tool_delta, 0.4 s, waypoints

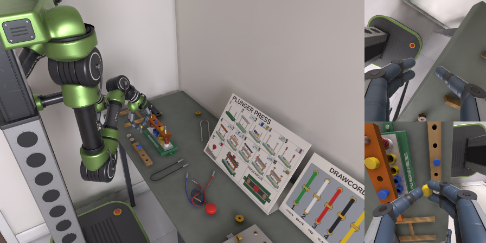R -218 772 1108, 0 100 1, -87 1 -50, 6, tips 0 -12 144, 12 13 146, -12 11 146. L -434 869 1275, 0 100 0, 59 0 81, 33, tips 0 26 146, 12 -25 146, -12 -25 146. Base. Camera 1679, -2 57 82, 100 4 0

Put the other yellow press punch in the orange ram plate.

R519424455500500500494t500514494i500486494m500489495 L500501500500500500499i500500500m500500500 B500500500
